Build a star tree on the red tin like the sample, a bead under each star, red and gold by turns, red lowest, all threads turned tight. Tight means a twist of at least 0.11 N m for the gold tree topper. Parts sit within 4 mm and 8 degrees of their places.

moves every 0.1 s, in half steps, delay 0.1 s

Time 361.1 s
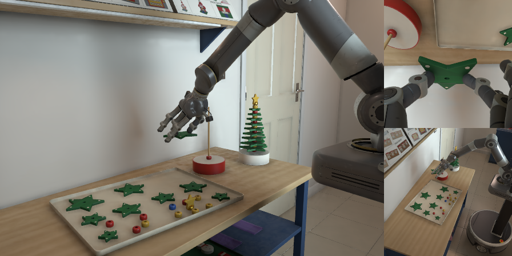C511 R490564573465583544422500437047t500465676i530595676m500536679r470594676e575452487

R535408532e550474497
R536412531e546476497
R539414534500502500500
R547422540
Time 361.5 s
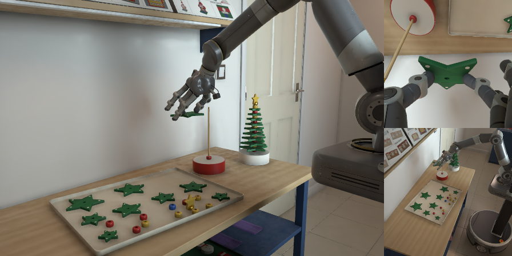C511 R498544580465583544422500437047t500465676i530595676m500536679r470594676e586446486

R554432546
R559454553
R563476554
R556494549
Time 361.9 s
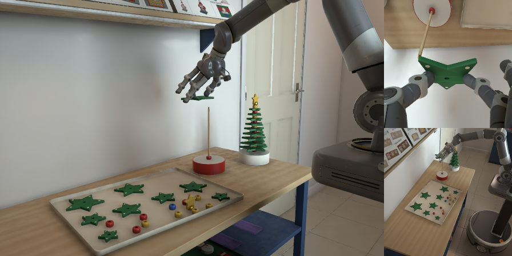C511 R510530589466583544422500438047t500465676i530595676m500536679r470594676e594443487

R547504540
R532512526
R518516513
R506510505
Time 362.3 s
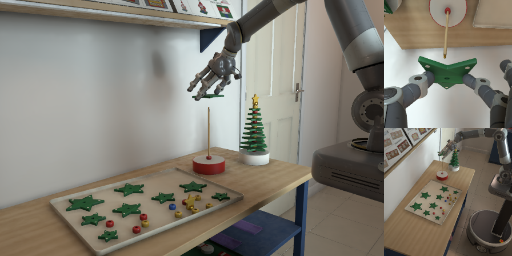C511 R520530598466583544422500438047t500465676i530595676m500536679r470594676e598443490

hold
hold
hold
R502514501
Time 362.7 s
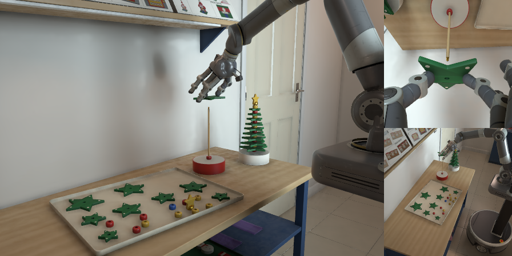C511 R521531599466583544422500438047t500465676i530595676m500536679r470594676e598443491

R502530501
R502536501
R501534498
R501526498
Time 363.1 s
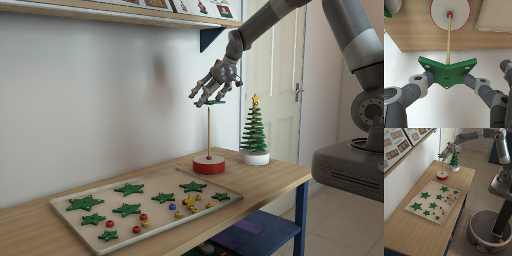C511 R521538599466583544421500438047t500465676i530595676m500536679r470594676e597444492

R500518500
R500514500
R500512500
R500512500
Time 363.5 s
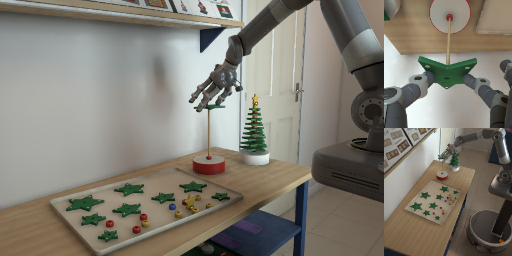C511 R521542599466583544421500438047t500465676i530595676m500536679r470594676e596445494

R500514500
hold
R503502499
hold
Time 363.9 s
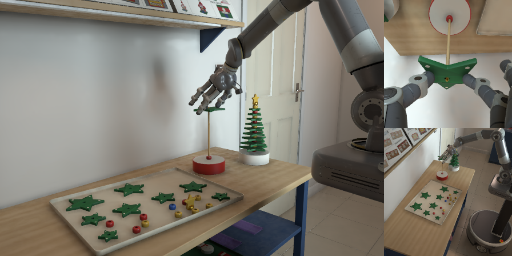C511 R521544599466583544421500438047t500465676i530595676m500536679r470594676e595445494

hold
R501518498
R501540498
R500564500
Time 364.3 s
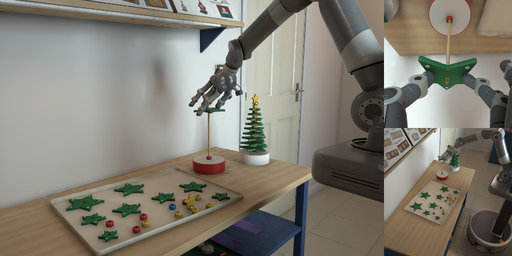C511 R521547599466583544421500438047t500465676i530595676m500536679r470594676e595445495

R502576501
R501584498
R501588498
R501588498
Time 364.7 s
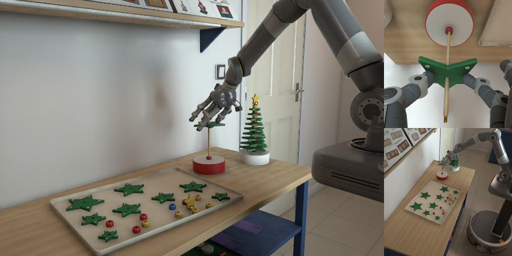C511 R521564599466583544421500438047t500465676i530595676m500536679r470594676e591449501

R502588501
R501586498
R501584498
R501574498
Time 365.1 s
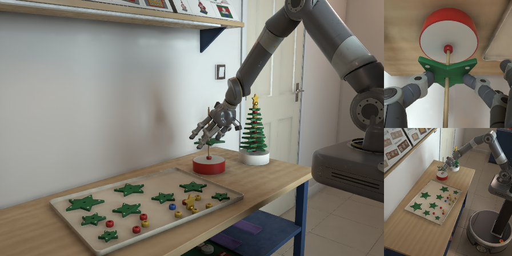C511 R521583599466583544421500438047t500465676i530595676m500536679r470594676e587456510

R501562498
R503544499
R503528499
R501514498
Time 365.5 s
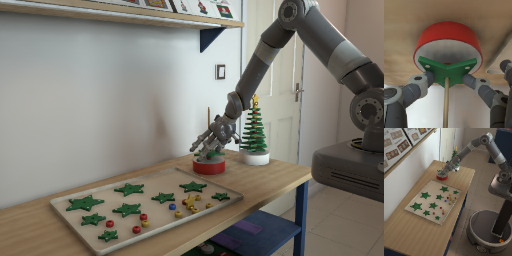C511 R521596599466583544421500438047t500465676i530595676m500536679r470594676e584463517

hold
hold
hold
R502500501t500529489i500503499m500454480r500503499
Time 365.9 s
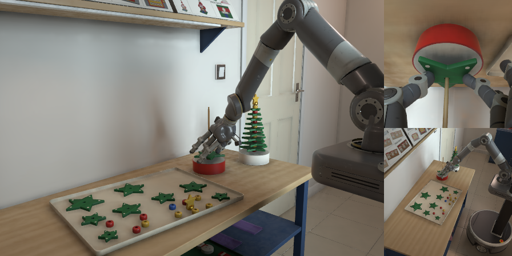C511 R521597599466583544421500438047t500465676i530595676m500536679r470594676e584464519

Rt500514495i500514493m500474491r500512494
Rt500495499i500517491m500499498r500522488
Rt500489500i500520487m500508500r500521487
R503500499t500487500i500516489m500510500r500516489
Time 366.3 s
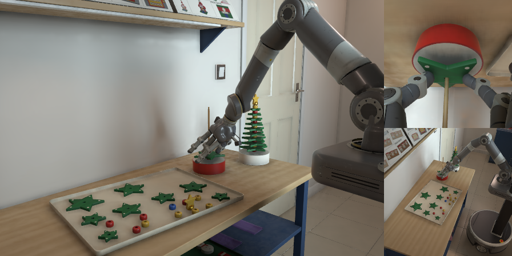C511 R521597599465583544422500438049t500463675i530609669m500535678r470611668e584464519

Rt500490500i500512490r500511491
Rt500496500i500507494m500504500
Rm500501500r500502498
R500496500t500504500m500496500
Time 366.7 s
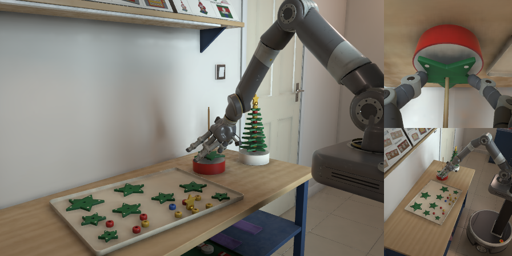C511 R521597599466583544421500438068t500453676i530624658m500545678r470623659e584464519

R505482494t500502500m500499500
R515468483500498500500t500509499i500497502m500487498r500501499
R532466460498490499500t500503500i500501500m500497500r500502498
R545474439498482499500t500505500i500501499m500495500r500503497
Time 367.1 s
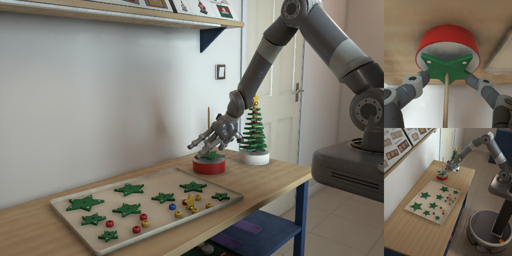C511 R524592596465583544422501437056t500458675i530623658m500538677r470622660e586461516

R534484421498476499500t500504501m500498501
R514492407496470498500t500504500
R494498406496466498500t500511498i500497502m500483496r500502498
R482502412496464498500t500502500i500501500m500499500r500503497
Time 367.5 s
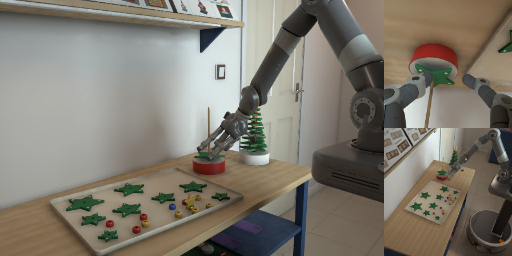C511 R529589578458584535436501423049t500462676i530624657m500535678r470621660e601453514

R475504417497464496500r500505496
R471502422497464496500
R468502423497464496500r500503497
R468504427496466498500
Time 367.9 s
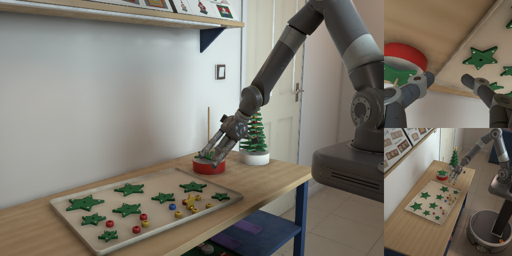C511 R524590559453586522459501409046t500464676i530625657m500534678r470624657e607452514

R465506425496466498500
R464506423497464496500e493510510
R461508419497464496500e483510507
R458512416497466496500e478512509
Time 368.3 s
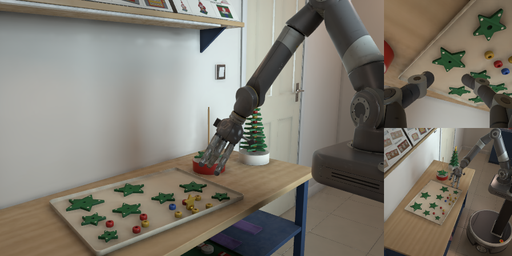C511 R516591542451587508485501401047t500464676i530625657m500534678r470624657e607453516

R461520415499468497500
R462526417499472497500
R469534434499480497500
R478542454498488499500
